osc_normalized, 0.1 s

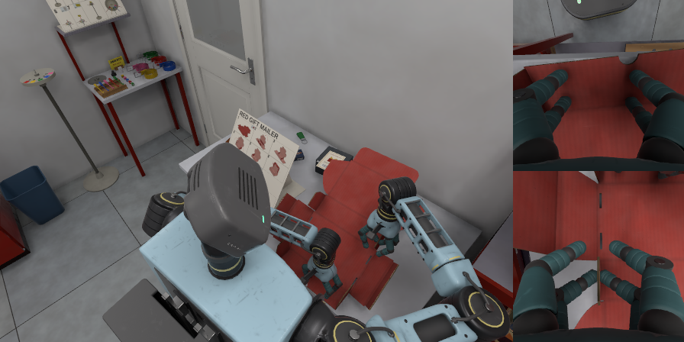R 468 -150 152, -12 1 -99, 8 100 0, 25, tips 18 -21 131, 19 20 131, -19 7 125, -19 -7 125. L 330 -55 17, 0 0 -100, 20 98 0, 69, tips 19 42 131, 19 -42 131, -19 -43 131, -19 43 131. Base. Camera -106 -262 991, 50 51 -70, 64 -76 -8

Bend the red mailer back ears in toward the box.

[0.062, -0.007, -0.083, 0.000, 0.000, 0.000, 0.56, 0.000, 0.000, 0.000, 0.000, 0.000, 0.000, 0.000, 0.000, 0.000, 0.000, 0.000, 0.000, 0.000, 0.000, 0.000, 0.000, 0.000, 0.000, -0.30, 0.000, 0.000, 0.000, 0.000, 0.000, 0.000, 0.000, 0.000, 0.000, 0.000, 0.000, 0.000, 0.000, 0.000, 0.000]
